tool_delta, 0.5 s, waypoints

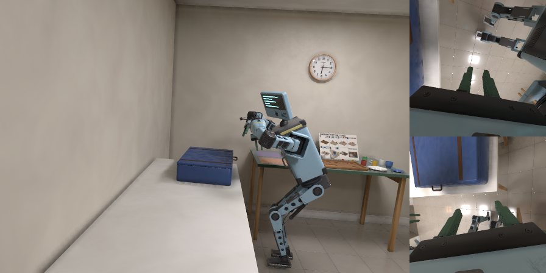R 395 376 2667, -34 84 -43, -12 42 90, 76. L 453 421 2211, 21 98 -1, 98 -21 -7, 24. Base. Camera 662, 1 16 99, 100 -6 0

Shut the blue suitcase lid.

R503503503500499500500 L501496501499500500500
